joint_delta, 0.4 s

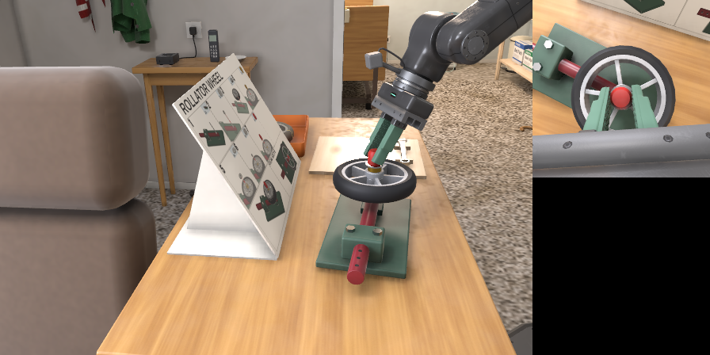R joints -6 35 88 0 29 0, 649 0 129, 46 5 -89, 11 -99 0, 24. Torso joints 427. Camera 952 790 457, -12 -91 -41, -99 15 -4

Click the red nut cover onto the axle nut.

R499497498499506501526
